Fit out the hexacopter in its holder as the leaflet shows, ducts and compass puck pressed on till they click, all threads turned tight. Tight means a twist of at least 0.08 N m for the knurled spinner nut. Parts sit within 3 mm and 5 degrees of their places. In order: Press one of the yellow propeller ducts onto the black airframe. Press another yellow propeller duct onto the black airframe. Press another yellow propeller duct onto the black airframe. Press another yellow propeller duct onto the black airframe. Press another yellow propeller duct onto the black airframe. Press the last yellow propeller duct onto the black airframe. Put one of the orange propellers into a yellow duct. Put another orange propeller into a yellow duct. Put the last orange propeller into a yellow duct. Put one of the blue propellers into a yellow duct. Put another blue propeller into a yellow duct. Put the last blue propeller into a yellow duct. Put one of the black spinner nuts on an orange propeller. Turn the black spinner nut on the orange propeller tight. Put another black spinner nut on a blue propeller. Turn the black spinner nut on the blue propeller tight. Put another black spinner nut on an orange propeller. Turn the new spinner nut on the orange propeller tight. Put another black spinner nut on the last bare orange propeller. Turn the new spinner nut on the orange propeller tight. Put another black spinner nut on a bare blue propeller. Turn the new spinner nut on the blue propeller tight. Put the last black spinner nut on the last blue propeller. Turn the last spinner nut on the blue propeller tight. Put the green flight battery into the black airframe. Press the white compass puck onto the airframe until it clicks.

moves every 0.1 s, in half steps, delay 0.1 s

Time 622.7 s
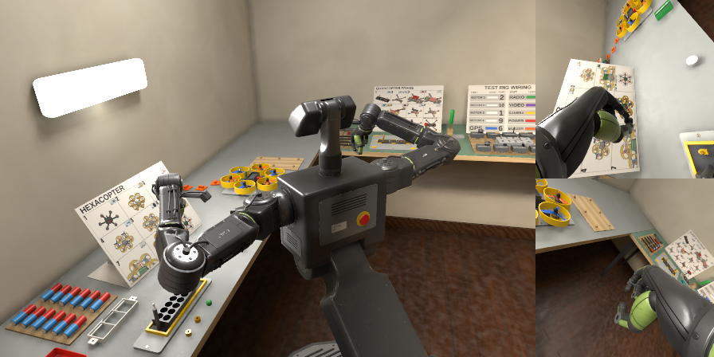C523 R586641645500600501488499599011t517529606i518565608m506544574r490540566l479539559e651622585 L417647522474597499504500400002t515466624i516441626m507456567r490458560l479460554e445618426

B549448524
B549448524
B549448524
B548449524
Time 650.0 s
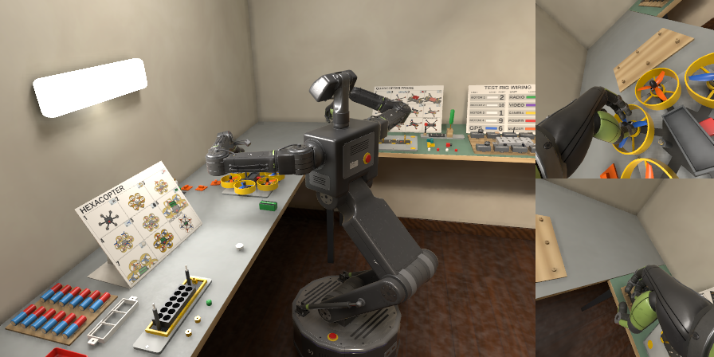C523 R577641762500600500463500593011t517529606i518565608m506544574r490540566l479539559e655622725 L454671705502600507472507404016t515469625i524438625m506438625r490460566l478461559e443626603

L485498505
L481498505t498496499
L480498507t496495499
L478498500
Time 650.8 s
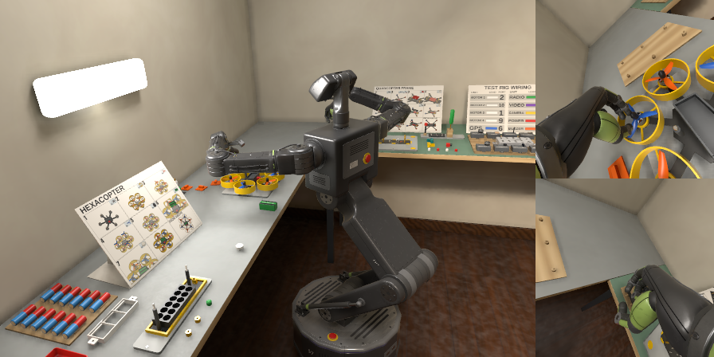C523 R577641762500600500463500593011t517529606i518565608m506544574r490540566l479539559e655622725 L446671704502600506472507404014t514466624i524438625m506438625r490460566l478461559e443627604

L514498488
L522498492i500503500
L527498487
L527498487i500507499
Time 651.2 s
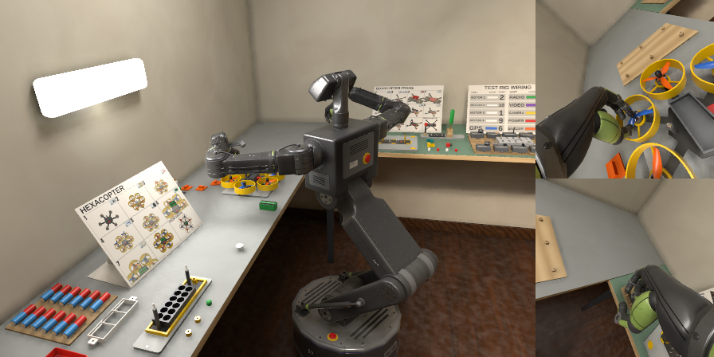C523 R577641762500600500463500593011t517529606i518565608m506544574r490540566l479539559e656622725 L449671702502600507472507404018t514468624i524432627m506438625r490460566l478461559e443627601

L522498490i499509498e499492494
L522500490i499508497
L525500486i499505498m500505498
L519500497i500499500
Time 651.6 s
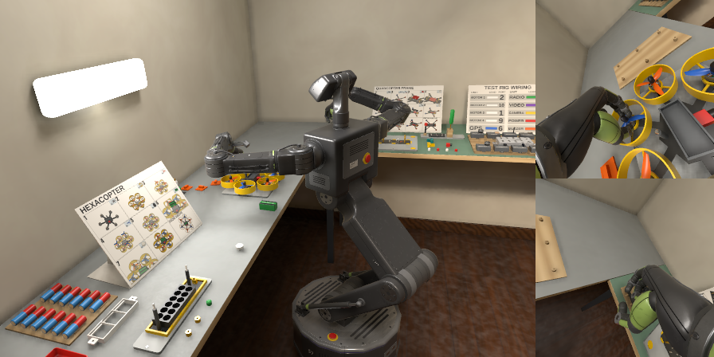C523 R577641762500600500463500593011t517529606i518565608m506544574r490540566l479539559e656622725 L453671701502600507472507404017t515468624i523441624m506432627r490460566l478461559e443626599

L510498514i500497501m500509497
L499498526m500507497
L491496529m500502499
L486498520m500498501
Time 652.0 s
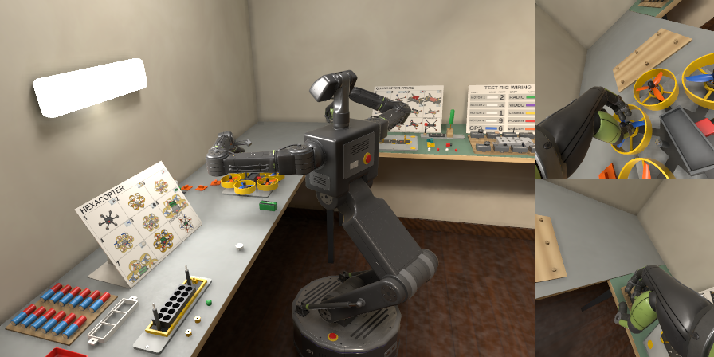C523 R577641762500600500463500593011t517529606i518565608m506544574r490540566l479539559e655622725 L454671705502600506472507404015t515469624i523439625m506441624r490460566l478461559e443626604

L482496507t500499500
L479496502t497497500m500498501
L479498506
L478498500t495494499
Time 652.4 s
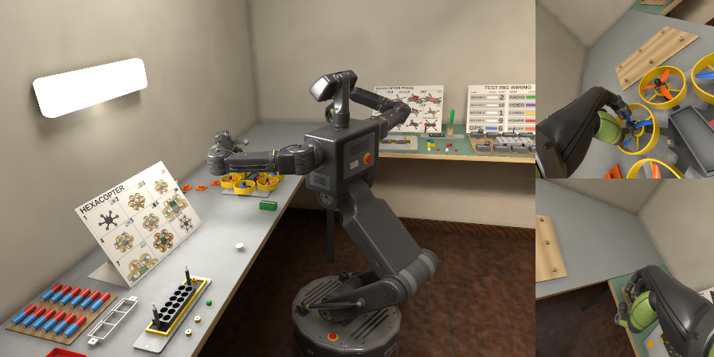C523 R577641762500600500463500593011t517529606i518565608m506544574r490540566l479539559e655622725 L451671706502600506472507404020t518473625i523439625m506438625r490460566l478461559e443627606

L476500489t496492498
L478500478t499496499
L485498471t501500500
L500498476t502502500
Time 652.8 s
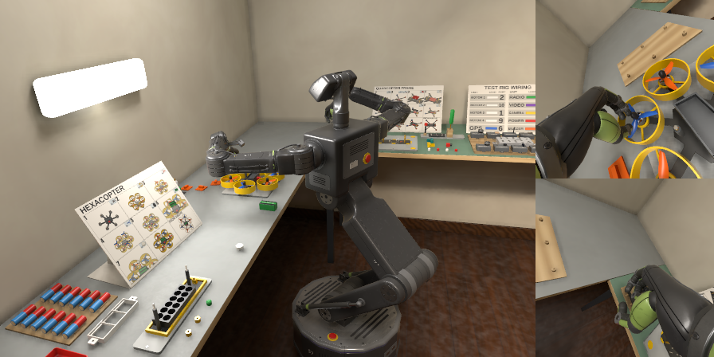C523 R577641762500600500463500593011t517529606i518565608m506544574r490540566l479539559e655622725 L446671704502600507472507404013t513466624i523439625m506438625r490460566l478461559e443627604

L514498488e498490487
L522500492t501501500i501501500e499490494
L529498489
L533498488
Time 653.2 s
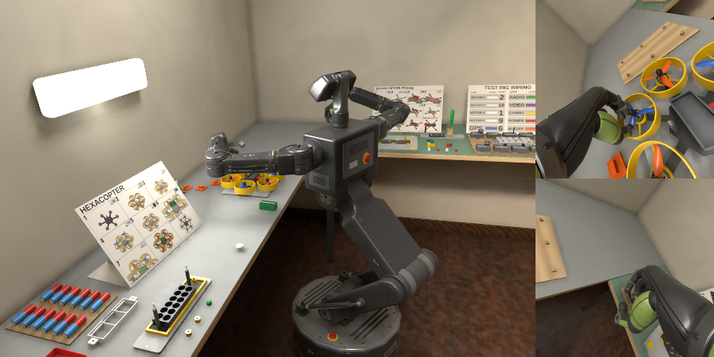C523 R576641762500600500463500593011t517529606i518565608m506544574r490540566l479539559e655622725 L448671702501600507473507404018t515468624i523433626m506438625r490460566l478461559e443626601

L529498487i501508498
L523498488i499507498
L525500488i499505499
L518500499i499500500m501508497
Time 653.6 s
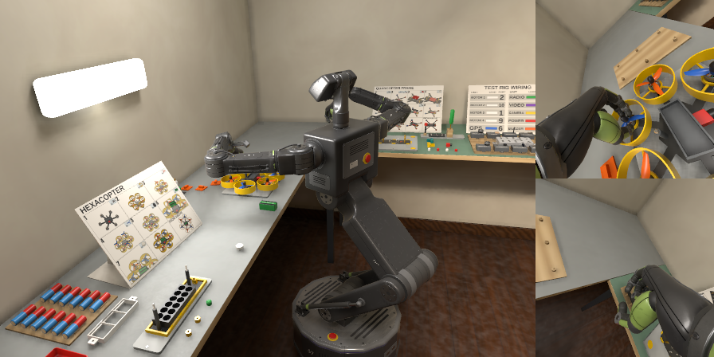C523 R577641762500600500463500593011t517529606i518565608m506544574r490540566l479539559e656622725 L453671701502600507472507404018t515468624i524439625m506431627r490460566l478461559e443626599

L509498516i500498501m500509497
L499498526m500507497
L491498527m500502499
L486498518m500498501
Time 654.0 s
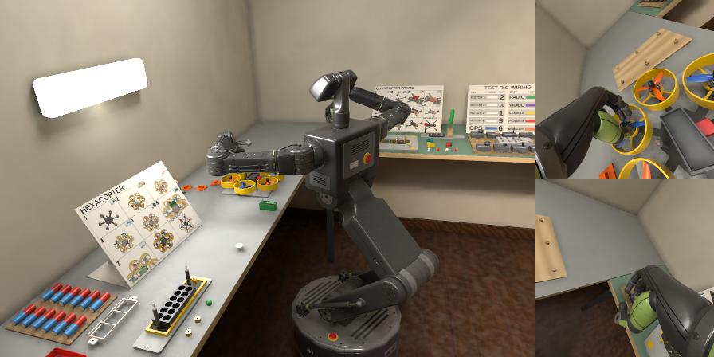C523 R577641762500600500463500593011t517529606i518565608m506544574r490540566l479539559e655622725 L454671705502600506472507404015t516469624i524438626m507441624r490460566l478461559e443626604

L482496507
L481496505t497498500
L480496507t495496500
L478498500t494494499
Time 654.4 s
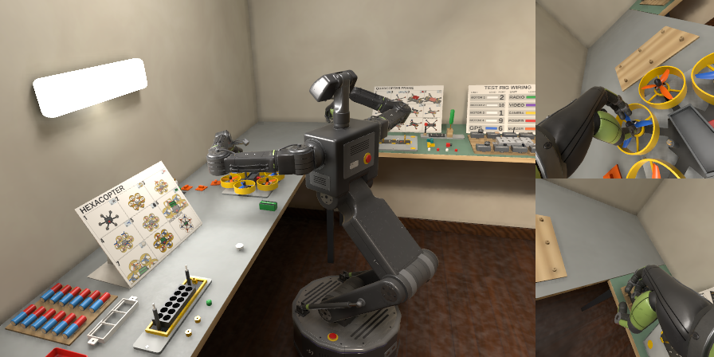C523 R577641762500600500463500593011t517529606i518565608m506544574r490540566l479539559e655622725 L451671706502600506472507404021t518474625i524438626m507438625r490460566l478461559e443627606

L476500489t495492498
L478500478t499496499
L483498470t502500500
L498498477t502502500
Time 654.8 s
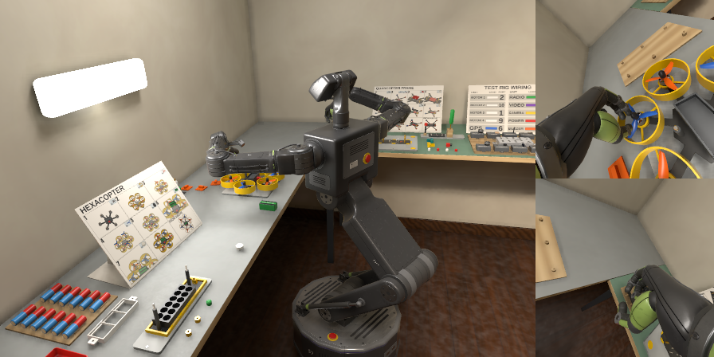C523 R577641762500600500463500593011t517529606i518565608m506544574r490540566l479539559e655622725 L446671704502600507472507404014t513467624i524438626m507438625r490460566l478461559e443627604

L516498489
L524500490
L527500487i500504498e498490487
L527498487i500507498
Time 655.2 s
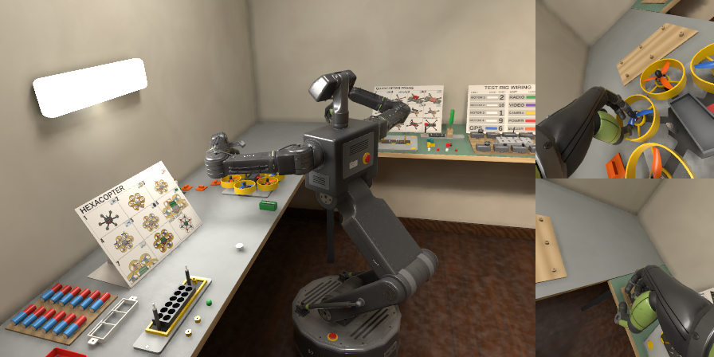C523 R577641762500600500463500593011t517529606i518565608m506544574r490540566l479539559e656622725 L450671702502600507472507404019t515469624i524432627m507438625r490460566l478461559e443627600

L522496490i499509497
L522498490i499508498
L525500486
L515498497i500499501m500507498
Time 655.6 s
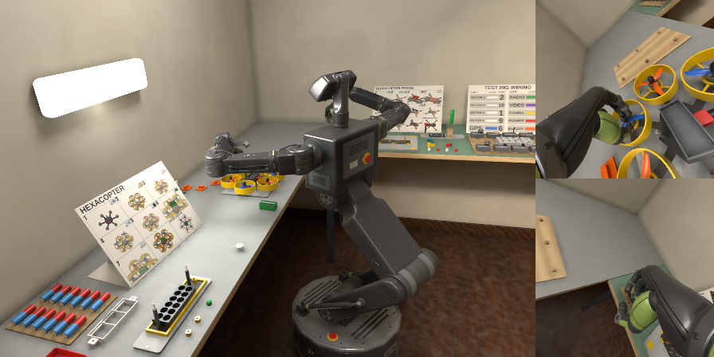C523 R577641762500600500463500593011t517529606i518565608m506544574r490540566l479539559e656622725 L453671701502600507472507404017t515469624i523441624m506432627r490460566l478461559e443626599

L500498512i500497501m500509497
L485498515
L476498510m499505498
L481498505m499504498
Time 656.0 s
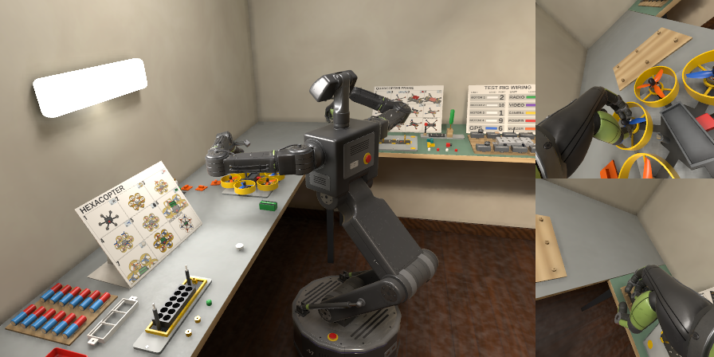C523 R577641762500600500463500593011t517529606i518565608m506544574r490540566l479539559e655622725 L453671703502600506472507404015t515469624i523438625m507438625r490460566l478461560e443626602

hold
Lm500498501
Lm500497501
Lm500497501
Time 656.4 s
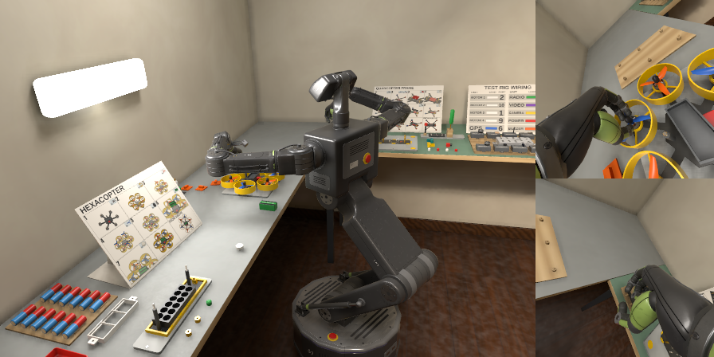C523 R577641762500600500463500593011t517529606i518565608m506544574r490540566l479539559e655622725 L451671703502600507472507404015t515469624i523438625m506440625r490460566l478461559e443626602

L511498498
L524500500
L519498508
L505496515
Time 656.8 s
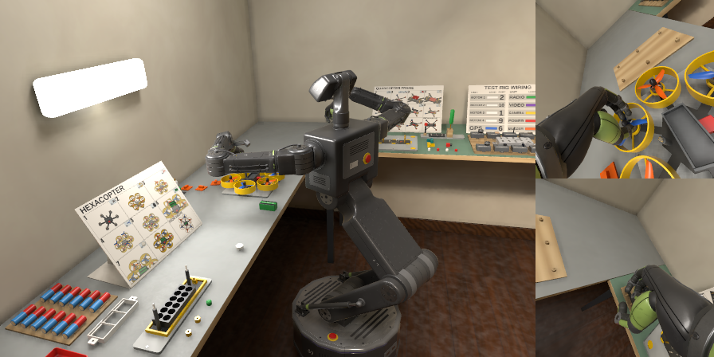C523 R577641762500600500463500593011t517529606i518565608m506544574r490540566l479539559e655622725 L454671704502600507472507404015t515469624i523438625m506438625r490460566l478461560e443626603

L492498511
L485498505t500498500
L481498505
L480498507t497495499
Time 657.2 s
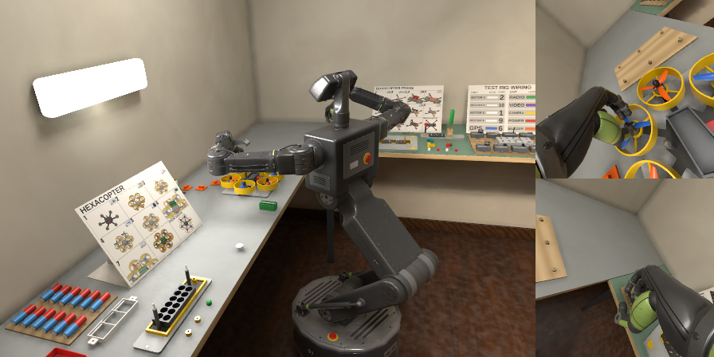C523 R577641762500600500463500593011t517529606i518565608m506544574r490540566l479539559e655622725 L453671706502600506472507404020t518473625i523438625m506438625r490460566l478461560e443627605

L478498500t496493499
L476498489t496492498
L478500478
L483500470t501500500
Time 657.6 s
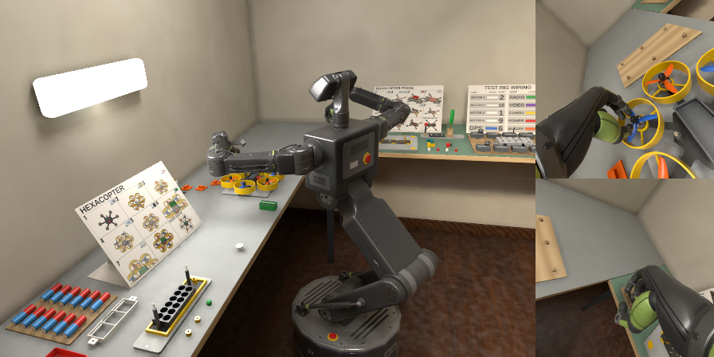C523 R577641762500600500463500593011t517529606i518565608m506544574r490540566l479539559e655622725 L448671706502600506472507404014t514467624i523438625m506438625r490460566l478461559e443627605

L498498477t501502501
L514498488e498490487
L522500490e499490496
L529500487
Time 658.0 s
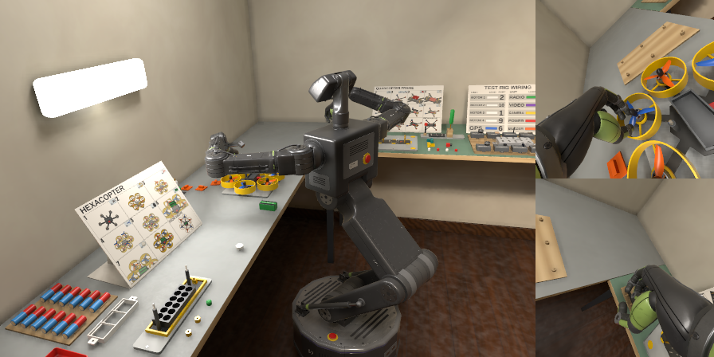C523 R577641762500600500463500593011t517529606i518565608m506544574r490540566l479539559e655623725 L447671702501600507473507404016t515468624i523435626m506438625r490460566l478461560e443627601

L531500487i501506499
L527498489i501509499
L523498488i500508498m501500500
L529500487i499507498m501502500
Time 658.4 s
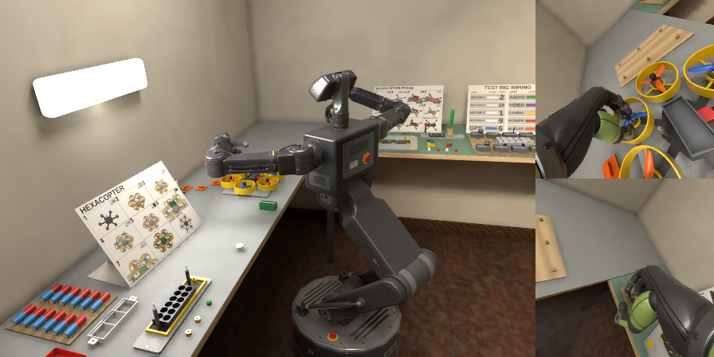C523 R577641762500600500463500593011t517529606i518565608m506544574r490540566l479539559e656622725 L451671701501600507473507404017t515468625i525435626m505436626r490460566l478461560e443626599

L529500497i498507498
L522500510
L512498514m503504499
L490498508i499499500m502505498
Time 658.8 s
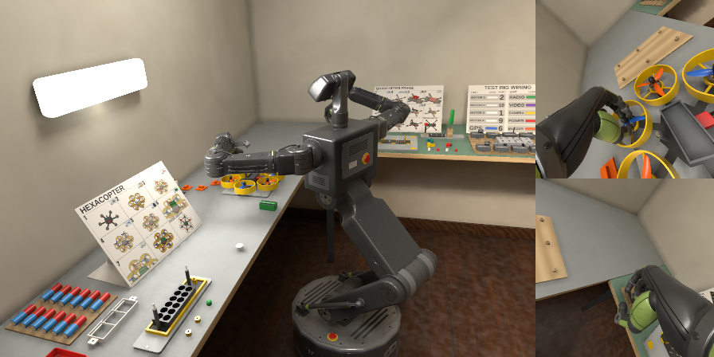C523 R577641761500600500463500593011t517529606i518565608m506544574r490540566l479539559e656622725 L453671702502600507472507404014t515468625i524442624m505436626r490460566l478461560e443626600

L483500505i500496501m502504498
hold
hold
Lm499498501
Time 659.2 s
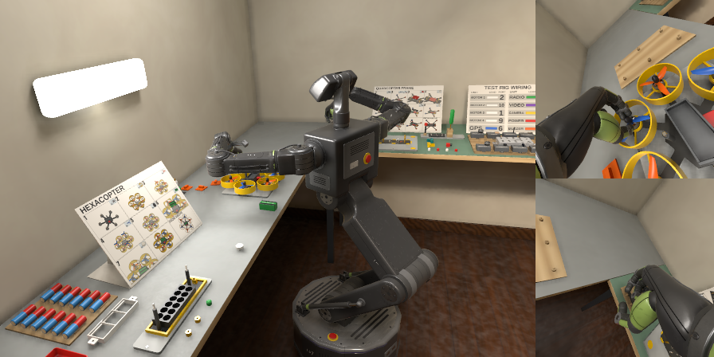C523 R577641762500600500463500593011t517529606i518565608m506544574r490540566l479539559e656622725 L451672703502600506472507404014t515468625i523439625m508440624r490460566l478461560e443627603

hold
hold
L500498498500470500500t500501500i500499500
L501498496500440500500
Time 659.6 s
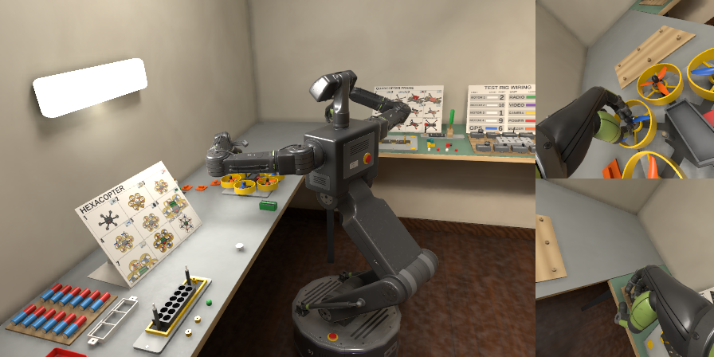C523 R577641762500600500463500593011t517529606i518565608m506544574r490540566l479539559e655622725 L451671703502600506475507403015t515468625i523438625m507438625r490460566l478461560e443627602

L503498494500432500500
L505498497500428500500
L502498498500422500500
L502498500502418500500
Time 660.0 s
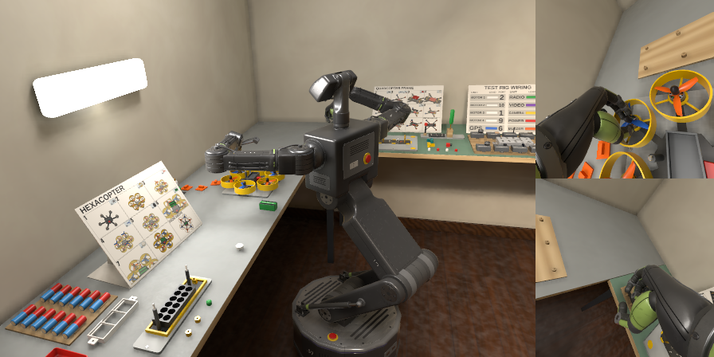C523 R577641762500600500463500593011t517529606i518565608m506544574r490540566l479539559e655622725 L452672703498600506528506404016t515469625i523438625m507438625r490460566l478461560e443622601

L504498501502408500500
L504500501500394500500
L504498503500386500500
L504498503500388500500e543498610
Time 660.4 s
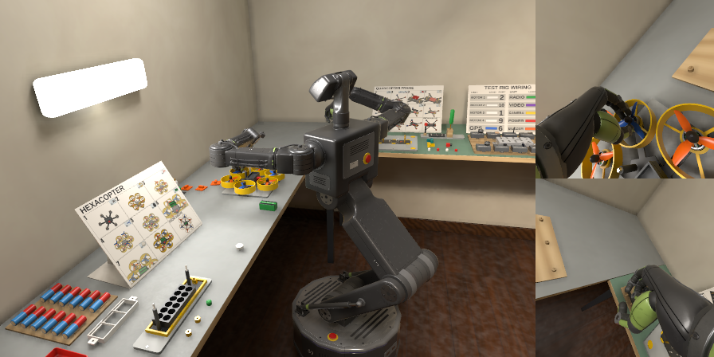C523 R577641762500600500463500593011t517529606i518565608m506544574r490540566l479539559e655622725 L452672703495600504585506447016t515469625i523437625m507438625r490460566l478461560e445622613

L502498500500424500500
L500498498498468500500
L499500494498492500500
hold
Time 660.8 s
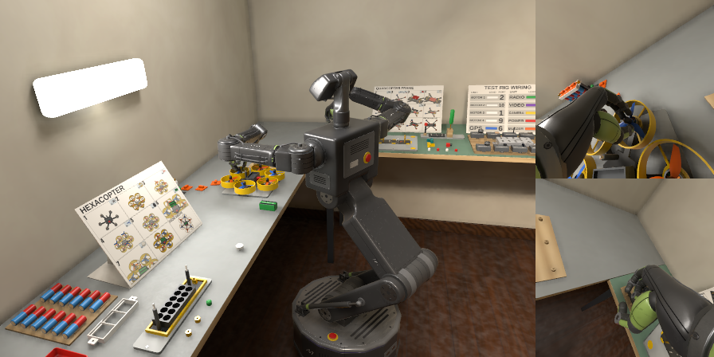C523 R577641762500600500463500593011t517529606i518565608m506544574r490540566l479539559e656622725 L452672704494600501599506491016t515469625i523437625m507438625r490460566l478461560e451622629

Lt500495500i500503500m500504500
L500500498500502500500t500494500i500505500m500505500
L498500498t500494500i500505500m500505500
L497500495498504500500t500494500i500505500m500501500
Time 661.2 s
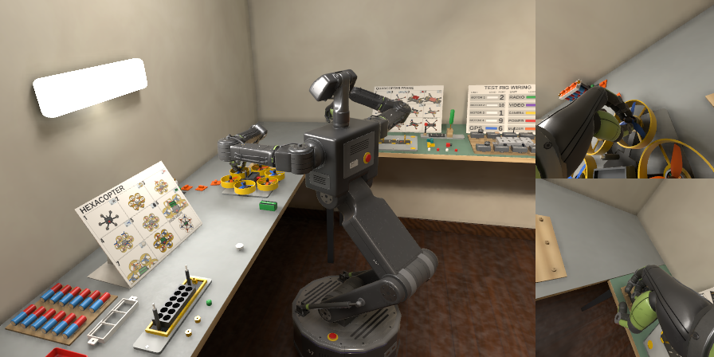C523 R577641762500600500463500593011t517529606i518565608m506544574r490540566l479539559e656622725 L452672704493600501599507490009t515465625i524441626m507442626r490460566l478461560e451622629

L499500496498508498500t501496498i500501499m499502499
L499502496500540498500t501491496i499503498m499504498r500499499l501499499
L498502498500582500500t502487495i499506497m499506497r500500497l501500497
L497500495500606500500t502486496i499507498l501500497e465498404
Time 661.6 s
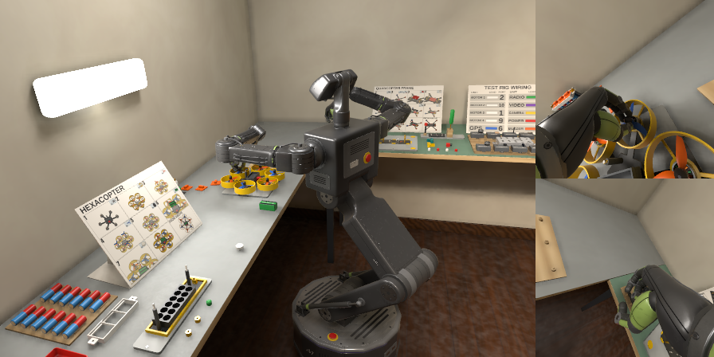C523 R577641762500600500463500593011t517529606i518565608m506544574r490540566l479539559e656622725 L452672704494600502594506468006t515464624i524442625m506444625r490460565l479461559e449622625

L497500495500612498500t501486495r500500497l501500497
L499500496502602498500t498486495r500500497l501500497e481498417
L498500498502588498500t496488495i498508497r500500497
L498498500500580500500t495490496i498509497m501502500r500500497l500500498
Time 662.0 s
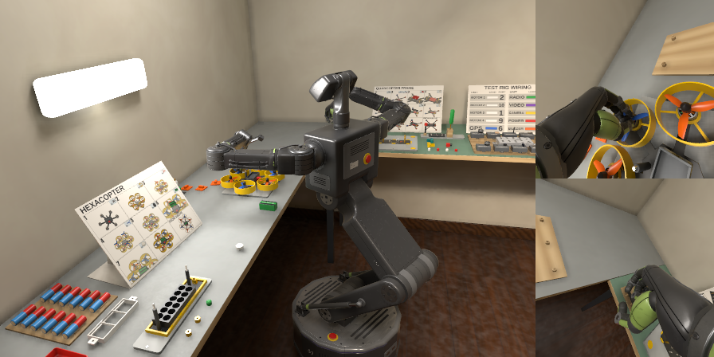C523 R577641762500600500463500593011t517529606i518565608m506544574r490540566l479539559e655623725 L452672703497600505544506411002t519460623i524441626m505446624r490460561l480461555e443622606

L498498500502576500500
L498496500502572498500t496494498i498509497m501497501r500499497l500499498
L500496498502570498500t496494498i498509497m501496502
L502496498502556500500m500495502
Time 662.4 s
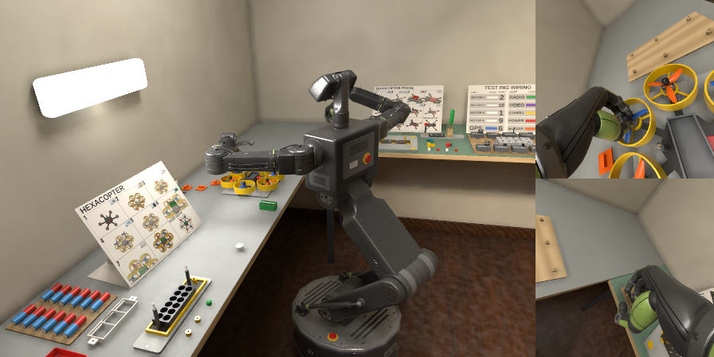C523 R577641762500600500463500593011t517529606i518565608m506544574r490540566l479539559e655622725 L451672703501600506490506401002t515461623i524439626m506448623r491460558l479460552e443624601

L505498497500528500500t500493498m500497501r499499499l500499499
L505498497500508500500m500499500
Lt502491497i498510497m500501500r500499499
Lt502489496i498510496r500498499l500499499
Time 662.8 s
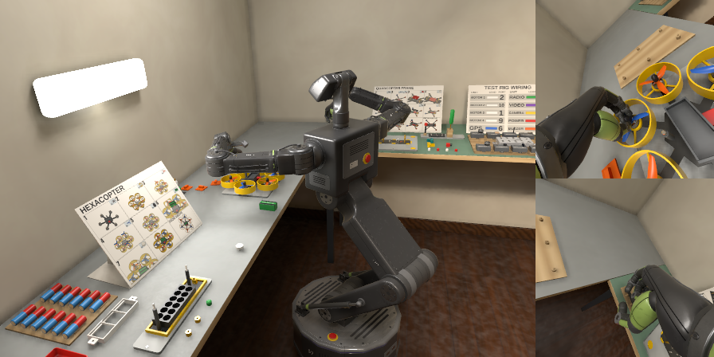C523 R577641762500600500463500593011t517529606i518565608m506544574r490540566l479539559e656622725 L451672703502600506472507404003t513461623i524441626m506446624r490459557l479459551e443626602

hold
Li498511496m500502499
L502498498500498500500t501494499i499506499m500501500
L500498498500496500500t500501500i500500501m500499500r500501500
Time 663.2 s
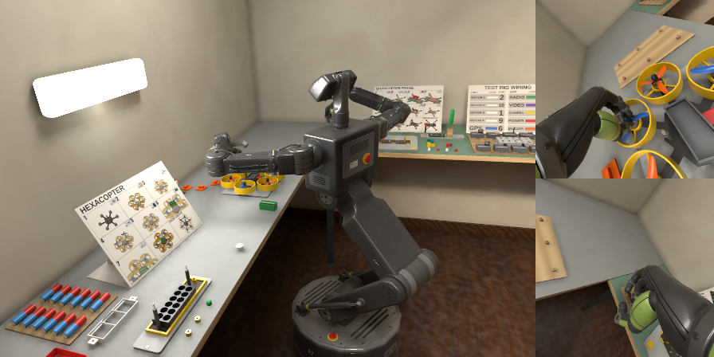C523 R577641762500600500463500593011t517529606i518565608m506544574r490540566l479539559e656622725 L451672703502600507472507404002t513461623i525442625m506446624r490457556l478458551e443626602

L500498498498478502500t500502500i500497500m500497500
L501498496498452502500t500504499i499496499m500495500
L503496496500436500500i499496499m500495500
L505496497500430500500t500503500e500488500
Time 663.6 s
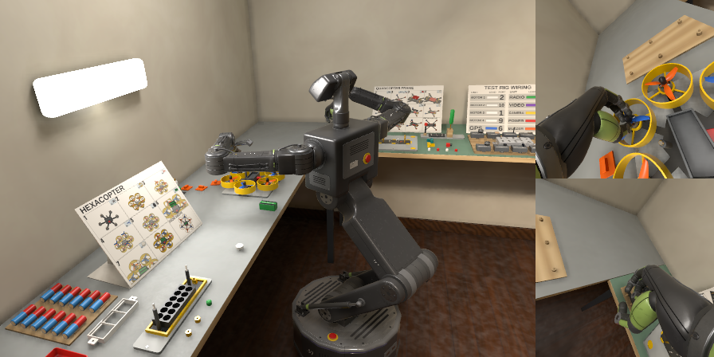C523 R577641762500600500463500593011t517529606i518565608m506544574r490540566l479539559e656622725 L451672703500600506496506400009t513464623i524438625m506443624r490458556l478458551e443624601

L502496498502426500500i500499500
L502498500502422500500
L502498500500414500500i500501500m500499500r500500501l500501501
L502500500500400500500t501501501m500498501r500501502l501502503
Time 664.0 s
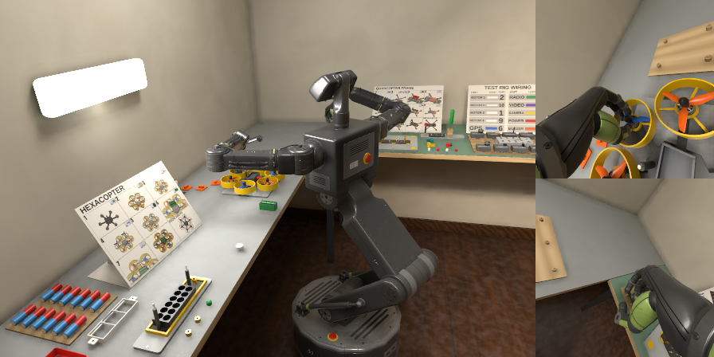C523 R577641762500600500463500593011t517529606i518565608m506544574r490540566l479539559e655622725 L452672703497600505551506414013t513467623i524436625m506440624r490458556l478458551e443622604

L502500502500388500500t502502501i500501500r500501506l501502505e528490599
L500498502500382502500m501498501r500501504
L502496500500406502500
L503498496498452500500r500499504l500500502
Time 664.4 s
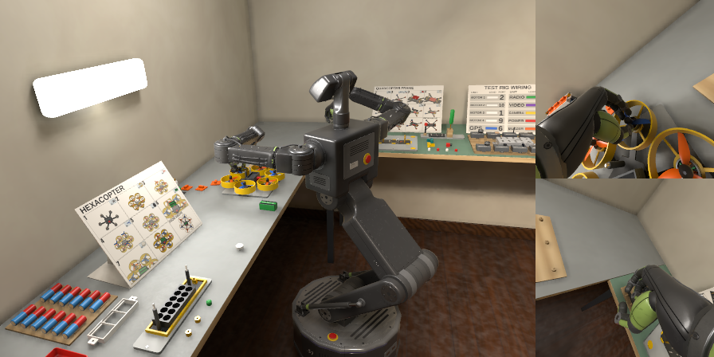C523 R577641762500600500463500593011t517529606i518565608m506544574r490540566l479539559e655623725 L452672704494600502598506484016t514468624i524437625m506438625r490459561l479460555e450622627

L499498494498486500500
Ll500500502
Lr500501502l500500502
hold
